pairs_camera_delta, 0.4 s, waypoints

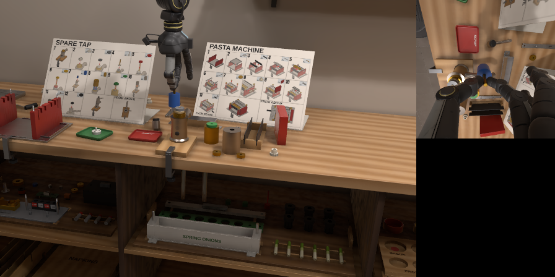R -113 -189 1659, -1 90 43, 21 -41 89, 3, tips 0 -16 175, 30 94 176, 0 11 178, -30 95 176. Camera 600, 3 -93 -35

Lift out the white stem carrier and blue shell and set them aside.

position x=-8 y=+65 z=+52 rotation rx=+0.4 ry=+0.0 rz=-0.2 grip=-3 thumb thumb_x=+0 thumb_y=+11 thumb_z=-5 index index_x=+0 index_y=+0 index_z=+0 middle middle_x=+0 middle_y=-18 middle_z=-8 ring ring_x=+0 ring_y=-1 ring_z=+0
